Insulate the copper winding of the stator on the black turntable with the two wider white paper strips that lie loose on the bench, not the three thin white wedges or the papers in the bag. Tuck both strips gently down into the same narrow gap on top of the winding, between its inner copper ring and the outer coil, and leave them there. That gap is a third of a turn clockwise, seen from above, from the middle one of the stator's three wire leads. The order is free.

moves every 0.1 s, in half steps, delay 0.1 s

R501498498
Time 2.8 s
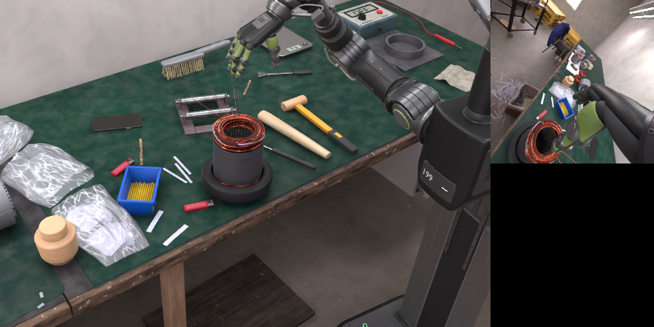C540 R508681549500600500412500453083t516498613i525600610m507602614r489602610l471598591e571692593

Rt506503501i500503499m500501500
Rt532522500i501508497m500508498r500503499
Rt550547488i502520488m499521491r498513494l497504498
Rt546567470i503526481m499527486r496521487l494508495
Rt514574458i503523481m498525484r494525481l490513489
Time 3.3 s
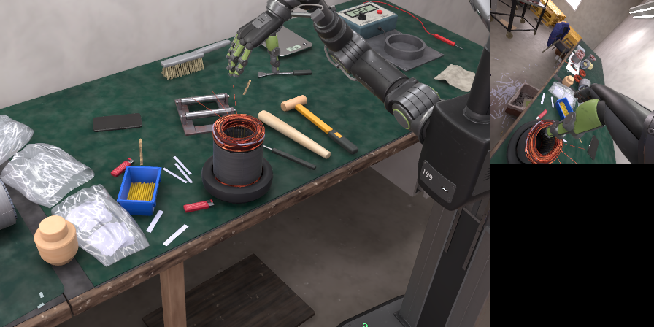C540 R508681549500600500412500453077t547516614i526608606m506611612r488606608l470598590e571692593

Rt490555466m499515489l490513487
Rm499508493r497511490l494508491
Rm500506493r498506494
Rt492505498m500505495
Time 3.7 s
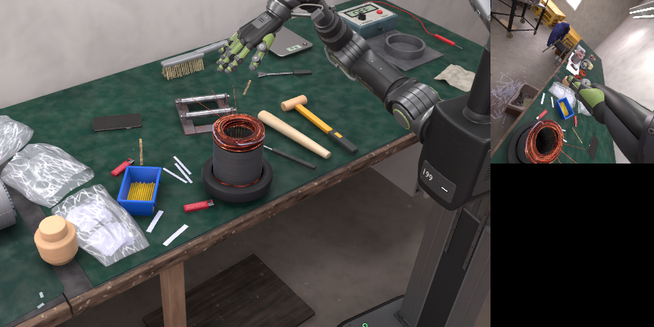C540 R508681549500600500412500453027t562589571i528628591m505636596r483628593l459612578e571692593

R502510488500506500500r500500499
R502526471500514500500t498501499r500500499
R501548451500524500500t499501499m500500499r500502497
R501562436500532500500t499501499i500503497m500499500
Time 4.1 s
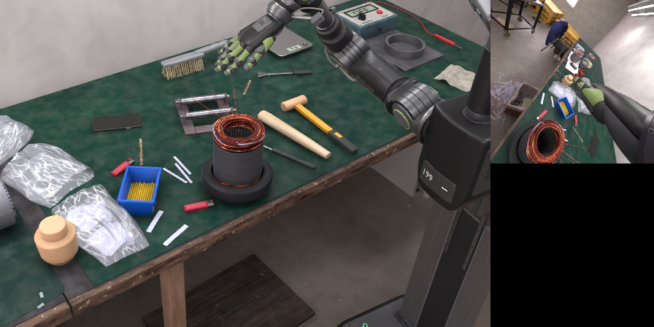C540 R508683547500600500410500456025t555594569i528629590m505641591r482630591l459613577e571693593

R500572427500536500500t499501500
R497576422500540500500m500499500
R495578423500540500500i500502497
R493578422500540500500t501500500m500499500
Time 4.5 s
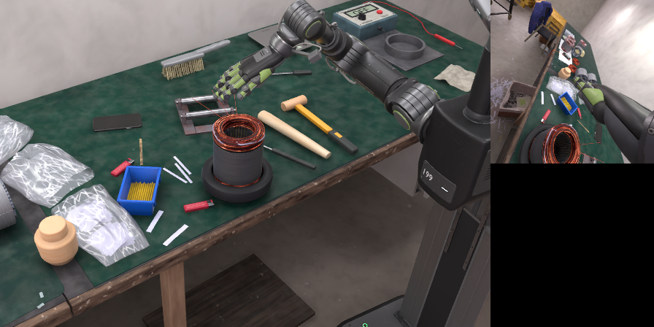C540 R507696534500600500402500478024t555594569i529631588m505638595r482632587l459613577e571694592

R490576424500540500500t499500500i500501499m500504495
R489576423499540502500t499500500i500499500
R486578424499540502500t498501500i500499501
R484580423497540501500t495502500
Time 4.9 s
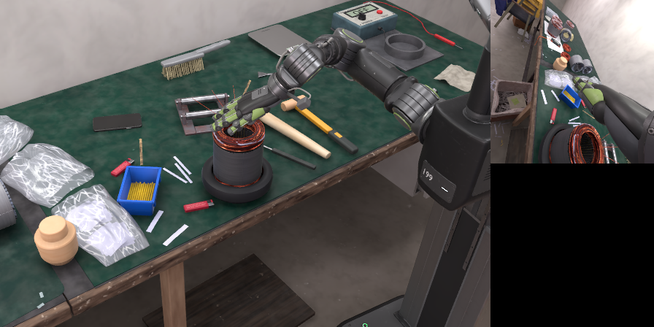C540 R505711519500600501400500505025t556593569i529632586m505637595r482632587l459613577e565687586

R477578429498540499500t499501500m500499500
R472582432500540500500t501500500e449476408
R468584439500540500500t501500500m500503496
R464590443500540500500t501500500
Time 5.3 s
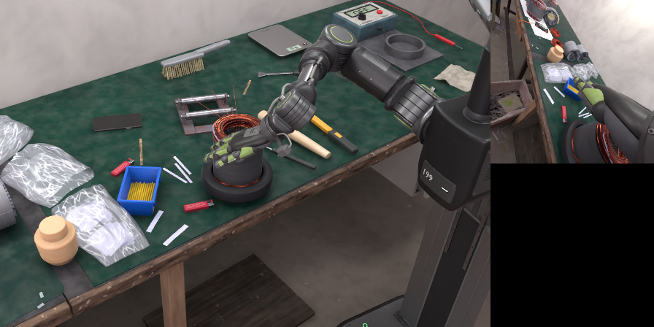C540 R501727506501600501405501532023t555594569i529632587m505636597r482632587l459613577e555679571

R457588450500538500500
R456590453502538501500
R454590457502538501500t499500500e472544393
R454586459502538501500t498501500m500499500e481558397
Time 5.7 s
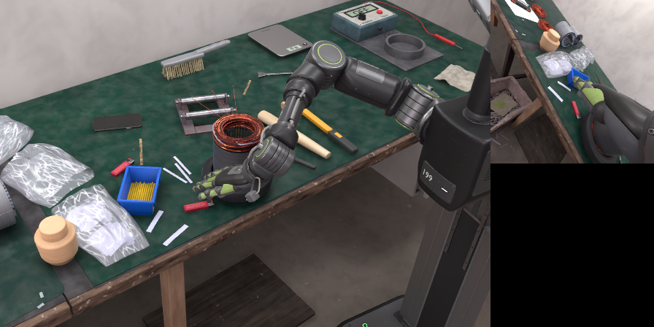C540 R492745496502600501417501556025t555594569i529632587m505638595r482632587l459613577e547681550

R456580464500534500500
R461568468499528502500m500503496
R471552476499522502500
R479536483499518502500t500500501
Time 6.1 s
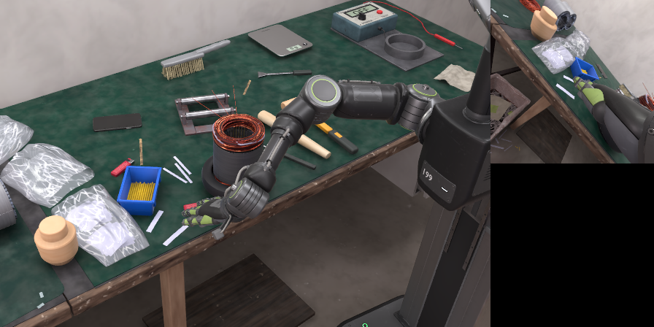C540 R484762488503600502432501573023t554594569i529632587m505636597r482632587l459613577e545693531

R488522491
Rt501500500m500499500
R500500500502500501500m500503496
Rm500503496
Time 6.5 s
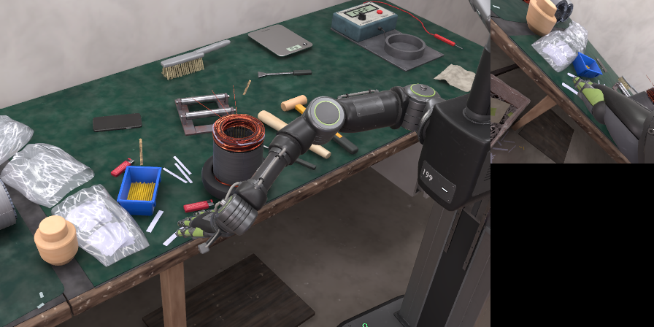C540 R480767486503600502438501578024t555594569i529632587m505636596r482632587l459613577e546699522

Rt498501500
hold
hold
Rt499500500m500499500
R502494501t500500501m500503496
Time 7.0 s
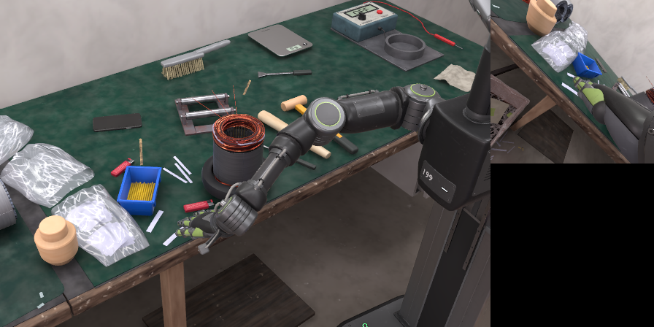C540 R480767486503600502438500578024t554594569i529632587m505637595r482632587l459613577e546699522

Rt499500500
hold
hold
R493516506t495502500
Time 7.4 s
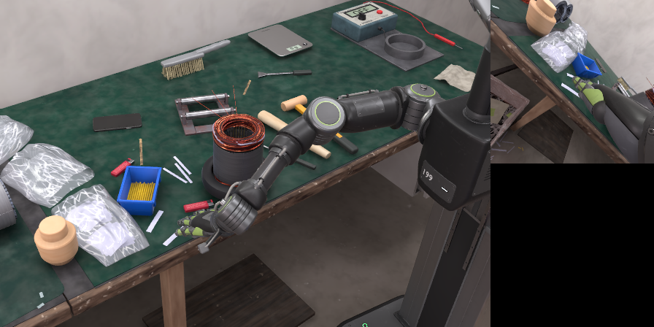C540 R480767486503600502438500578025t556593569i529632587m505638594r482632587l459613577e546699522

R484536513499502502500t498501500m500499500
R476556519
R473560520m500503496
R482552514
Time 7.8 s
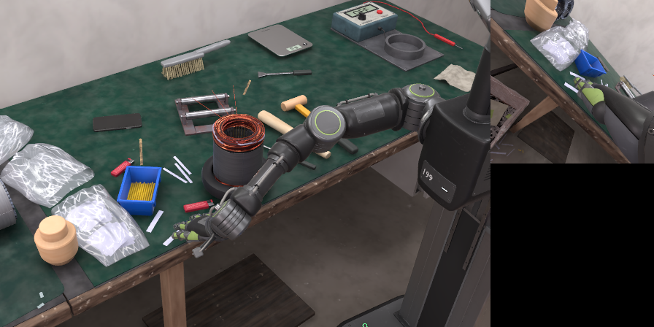C540 R477774489502600502439500579023t553594569i529632587m505635597r482632587l459613577e547703520

R491538507
R499520502
R502508501
Rm500499500
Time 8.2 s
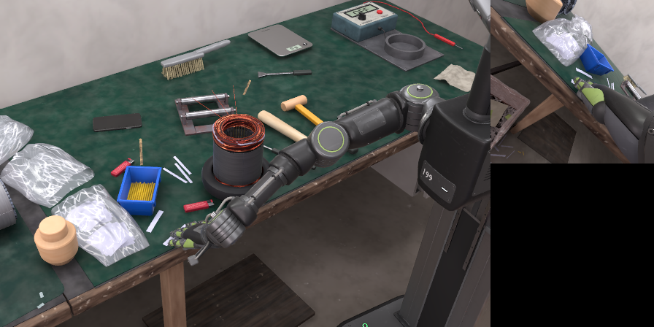C540 R475782491502600502439500579024t553594569i529632587m505638594r482632587l459613577e550711516

hold
Rm500503496
R503500499m500504494
R503502499m500505493
R503504499m500500499
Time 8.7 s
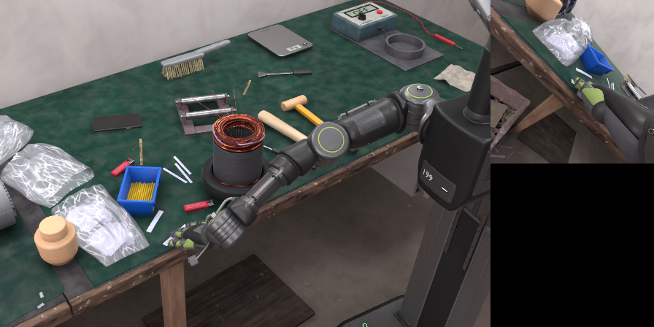C540 R474782491502600502439500579024t553594569i529632587m505638594r482632587l459613577e550711516

R503506499
R503508499m500500499
R503498499m500500499
Rm500502496
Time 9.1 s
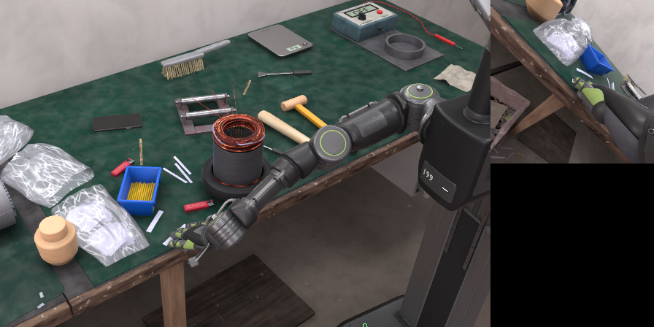C540 R474782491501600503439499579025t553594569i529632587m505639593r482632587l459613577e551712514

Rm500501498
Rm501502496
Rm501504494
Rm501504493
Rm500504493
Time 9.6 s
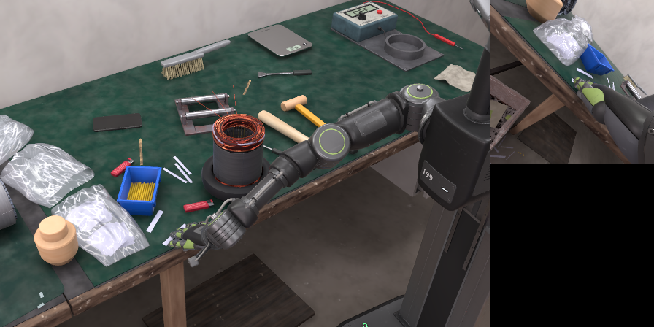C540 R474782490502600502439499579025t553594569i529632587m505640593r482632587l459613577e550712515

R502500501m500502497
R502502501
R503504499
R503506499
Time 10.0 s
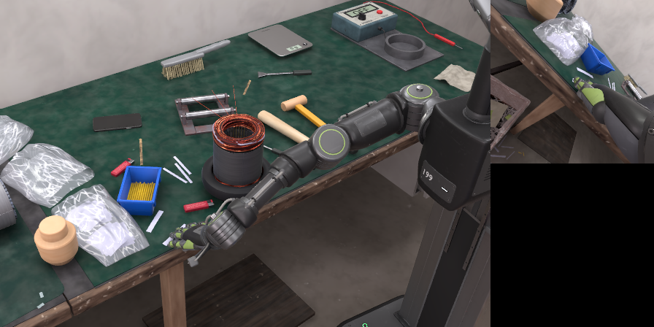C540 R474783491502600502439500579025t553594569i529632587m505641591r482632587l459613577e550712515

Rm500500499
hold
Rm499500500
Rm499499500
Rm499500499
hold
R504502501496498499500m500499500
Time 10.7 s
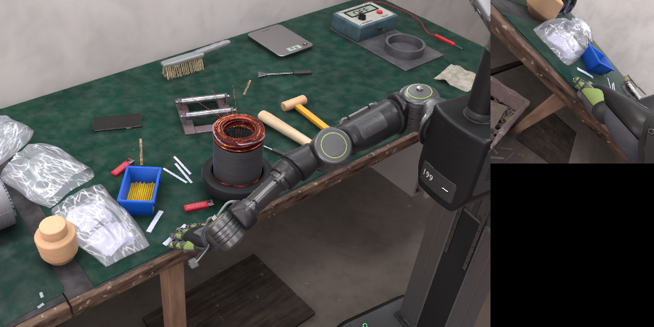C540 R474783491501600503439499579026t553594569i529632587m505641591r482632587l459613577e551713514

R508502501496486499500m500499499
R514504503498472499500m500499500
R518504504499462497500m501499499
R518502504497460497500m503499499
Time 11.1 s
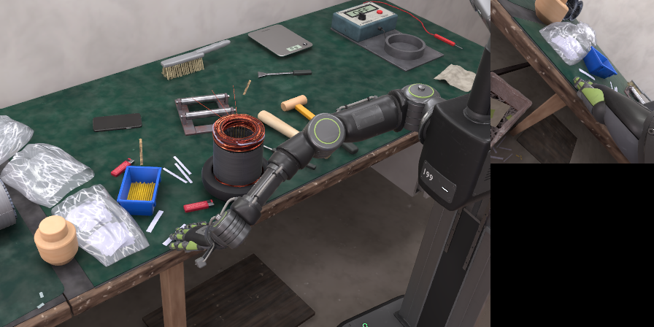C540 R476783491500600503430498571026t553594569i529632587m502641590r482632587l459613577e547708520

R517502506497458497500m503500498
R516502508497458497500m504500497
R515502510499458497500m504498499
R511500511499460497500m504498502
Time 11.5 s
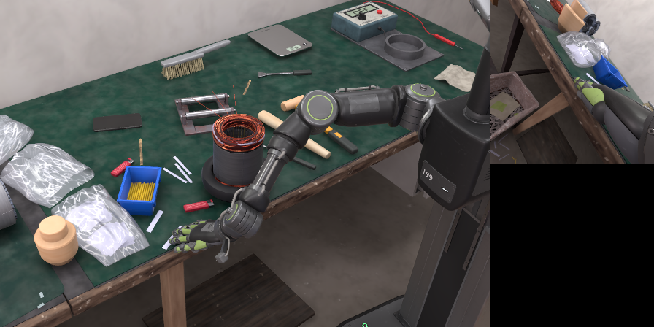C540 R479784493501600503413499550027t553594569i528632586m503642586r482632587l459613577e544700532

R508502512500460500500m503498503
R508502512498460499500m503498504
R506502513499460497500m503497504
R503504514499460497500i501499501m503497505
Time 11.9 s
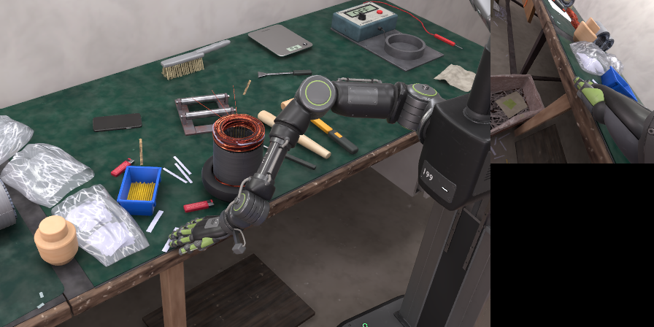C540 R480784495500600503403499525027t553594569i528632586m505642587r482632587l459613577e544696541

R501506515501460498500i500499501m503496505
R499506515501458498500m503496506
R497504514500458496500m504496506
R492504514500458496500
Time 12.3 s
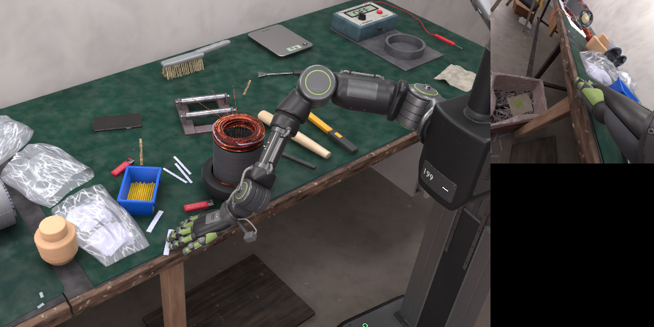C540 R480784499498600503400498499026t553594569i528631587m503642588r482632587l459613577e544693549

R490504515500458496500m506495506
R490506515501458496500
R488506515501458496500m506495506
R488508510501462496500m507495506
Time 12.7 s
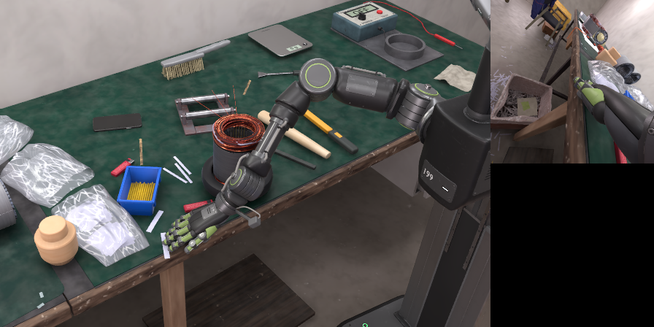C540 R478784502497600502404498473026t553594569i528631587m503641589r482632587l459613577e546693555

R491508507501474496500
Rm507494506
hold
R504508495502498494500
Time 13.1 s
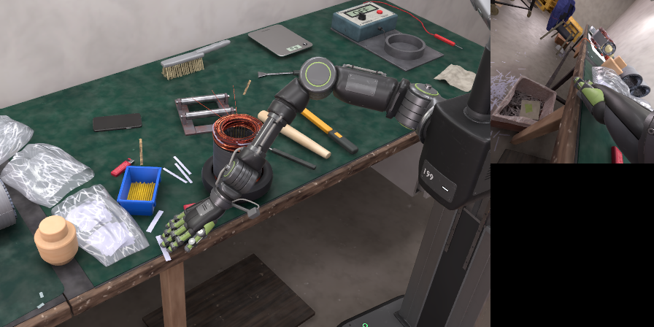C540 R476783504496600501409497460025t553594569i528631587m504640591r482632587l459613577e546693557

Rm506495505
Rm506495506
hold
R507508494
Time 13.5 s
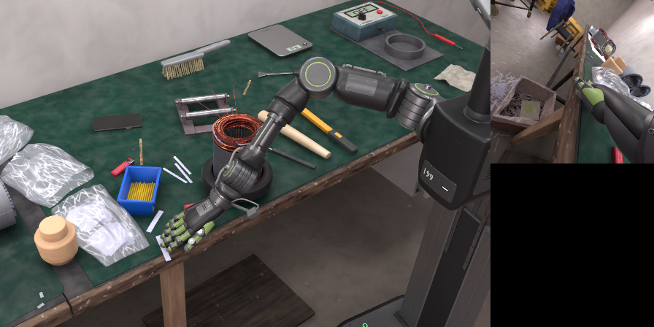C540 R476783504497600501409497460025t553594569i528631587m504640591r482632587l459613577e546693557

R511508489m507495505
R514508486m507496504
R517508483
R516508485m507496504
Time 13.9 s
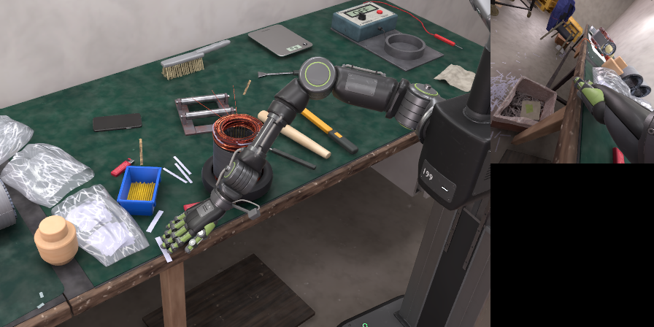C540 R477783503497600501408498460025t553594569i528631587m505641591r482632587l459613577e546692557

hold
R508506495
Rm505494506
hold
R501498498500500500500m505493507
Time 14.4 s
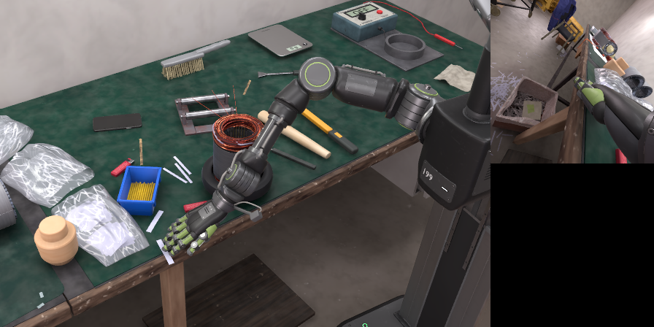C540 R478784501497600501409498460026t553594569i528631587m506642589r482632587l459613577e546692557

R503496499501498498500m505493508
R505494498503498497500m504493507
R507488498504498495500
R508480497
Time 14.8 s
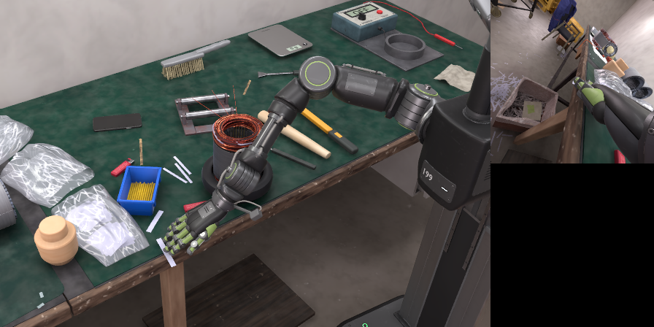C540 R478782501498600502409499459024t553594569i528631587m509638594r482632587l459613577e546692557

R508466495501508498500m498499501
R514458486500516500500m496504497
R521462474500528500500m495505495
R529472464500536500500
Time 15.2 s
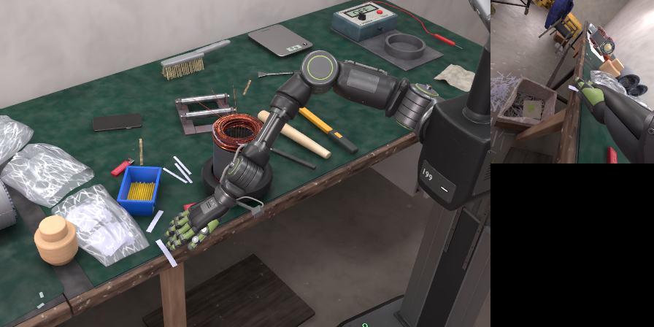C540 R480777499499600502406500465024t553594569i528631587m508638595r482632587l459613577e547688558

R528478459498542499500m498502497
R528478459498542499500
R524478460499542497500
R524478460501540498500
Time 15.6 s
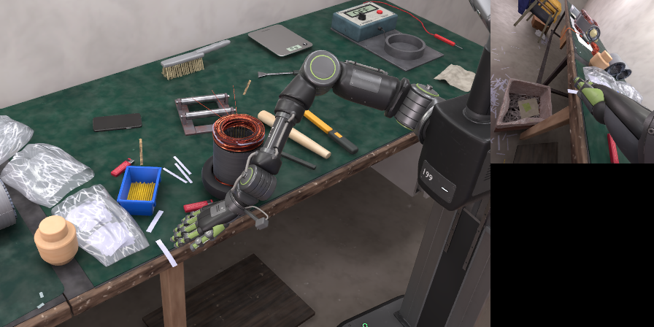C540 R485772492500600501400500492025t553594569i528631587m505640591r482632587l459613577e546685552

R519478460501542498500
R519478462500542500500
R516478463498542499500e499504451
R513478464498540499500
